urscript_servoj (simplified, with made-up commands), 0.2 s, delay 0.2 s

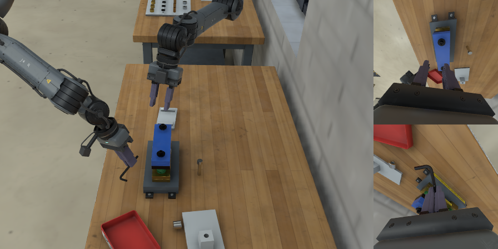R joints 39 32 -84 86 -40 -21 -15, 377 -52 110, 6 42 -91, -69 -64 -34, 6. L joints -23 17 -38 126 5 -80 10, 262 52 232, 23 -21 -95, 44 89 -9, 36. Torso joints 730. Base. Camera 1294 -39 963, -78 13 -62, 15 99 2
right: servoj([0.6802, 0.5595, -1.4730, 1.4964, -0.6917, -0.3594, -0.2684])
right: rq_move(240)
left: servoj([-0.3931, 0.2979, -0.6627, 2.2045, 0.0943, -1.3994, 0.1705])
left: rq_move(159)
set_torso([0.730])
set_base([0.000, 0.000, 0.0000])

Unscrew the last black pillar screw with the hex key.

right: servoj([0.4390, 0.6961, -1.2254, 1.6273, -0.5667, -0.1341, 0.3183])
right: rq_move(254)
left: servoj([-0.1540, 0.3975, -1.0516, 2.1693, 0.4111, -1.3199, 0.5815])
set_torso([0.729])
set_base([0.000, 0.000, -0.0001])
